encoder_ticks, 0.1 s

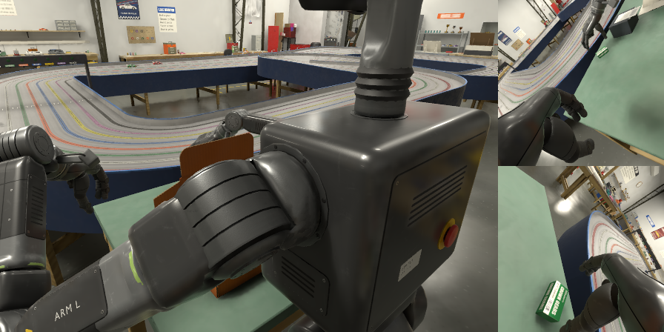R joints 73 19 -62 49 67 -45 -27, 724 -127 82, 28 -8 -96, 68 72 14, 93, tips 15 -8 124, 24 100 125, 6 101 125, -10 40 66, -22 39 60. L joints 36 43 -5 105 70 -87 -18, 497 288 170, 10 -10 -99, -74 66 -14, 36, tips 15 -21 125, 24 -72 126, 7 -72 125, -10 -40 66, -22 -39 60. Torso joints 278. Base. Camera -191 367 534, 72 -55 -42, -61 -80 1
2874,2260,1342,2609,2805,1532,1738,93,15,-8,124,24,100,125,6,101,125,-10,40,66,-22,39,60,2463,2536,1989,3240,2842,1054,1843,36,15,-21,125,24,-72,126,7,-72,125,-10,-40,66,-22,-39,60,278,0,0,2048

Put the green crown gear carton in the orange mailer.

2867,2253,1343,2594,2807,1544,1727,86,15,-2,124,24,93,125,6,96,125,-10,40,66,-22,39,59,2463,2536,1988,3240,2842,1054,1842,36,15,-21,125,23,-72,126,7,-72,125,-10,-40,67,-22,-39,60,278,0,0,2048
